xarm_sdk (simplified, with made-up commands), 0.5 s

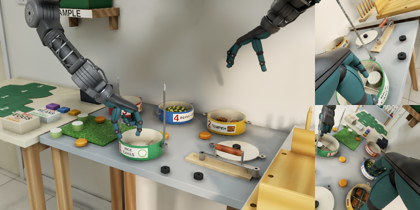R 299 -260 1041, 0 0 -100, 0 100 0, 96, tips 15 -12 123, 21 106 124, 4 106 125, -13 107 122. L -1 12 845, -4 -15 -99, -72 69 -7, 27, tips 15 -18 124, 15 -76 125, 6 -43 74, -10 -40 66. Base. Camera -814 -603 1294, 80 50 -33, 53 -85 0
right.set_servo_cartesian([298.9, -259.7, 1041.4, -179.9, 0.1, -179.7])
right.set_gripper_position(850)
right.move_thumb(15.0, -12.1, 123.1)
right.move_index(21.1, 105.7, 124.2)
right.move_middle(4.0, 106.3, 125.3)
right.move_ring(-12.5, 106.7, 121.6)
left.set_servo_cartesian([-1.0, 12.0, 845.2, -176.0, -7.8, -134.5])
left.set_gripper_position(237)
left.move_thumb(15.2, -17.6, 124.4)
left.move_index(14.7, -75.6, 125.3)
left.move_middle(6.3, -43.3, 73.8)
left.move_ring(-9.7, -40.3, 65.7)
base.move(0.0, 0.0, 0.0)

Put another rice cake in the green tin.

right.set_servo_cartesian([298.8, -259.5, 1041.2, -179.9, 0.1, -179.7])
right.move_thumb(14.9, -12.0, 123.1)
left.set_servo_cartesian([-47.2, 141.1, 848.6, -176.1, -5.3, -143.9])
left.set_gripper_position(239)
left.move_thumb(15.4, -18.1, 124.4)
left.move_middle(6.3, -43.4, 73.6)
left.move_ring(-9.7, -40.1, 65.4)
base.move(0.0, -0.1, 0.0)
